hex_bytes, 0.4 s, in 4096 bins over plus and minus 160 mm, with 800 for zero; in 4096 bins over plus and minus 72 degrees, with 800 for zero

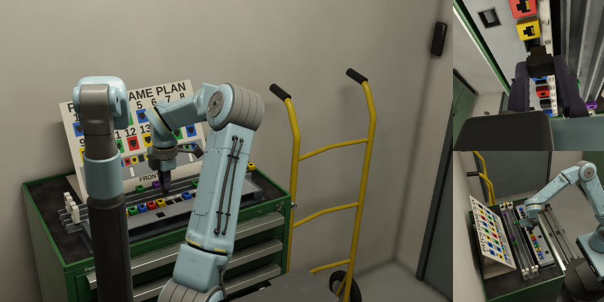R -155 781 1313, 1 100 0, -50 0 87, 25. Base. Camera 886, 1 46 89, 100 -1 0

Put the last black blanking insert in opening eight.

7A37AD8EC800800800FFF800800800
